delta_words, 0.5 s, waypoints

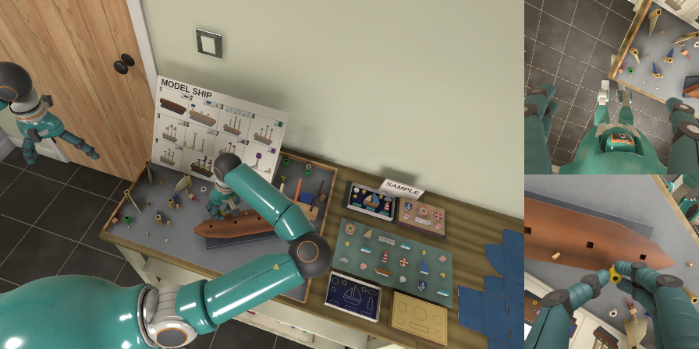R -48 917 463, -6 100 -4, -87 -7 -49, 6, tips 0 -11 145, 12 11 146, -12 13 146. L -446 691 491, 0 100 0, 100 0 8, 126, tips 0 75 145, 12 -74 147, -12 -74 147. Base. Camera 1839, 6 83 55, 100 -8 0

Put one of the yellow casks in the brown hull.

R down 12 tipaway 0 close 6t500507497i500496499m500492497 L right 0 B500500500
